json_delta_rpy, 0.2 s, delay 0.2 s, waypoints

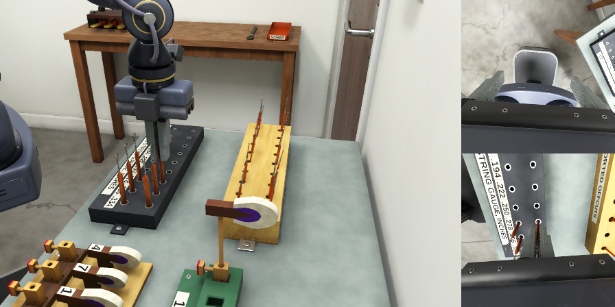R 296 -427 88, 0 0 -100, 65 -76 0, 5. L 378 -5 286, 0 0 -100, 0 -100 0, 110. Camera 23 -953 417, 54 68 -50, 78 -63 0

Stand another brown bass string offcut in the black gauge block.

{"right": {"position": {"x": 0.3, "y": -0.5, "z": -15.6}, "rotation": {"roll": -0.2, "pitch": 0.1, "yaw": 0.4}, "grip": 0.00}, "left": {"position": {"x": -0.4, "y": 0.2, "z": 0.1}, "rotation": {"roll": -0.1, "pitch": 0.0, "yaw": 0.7}}}
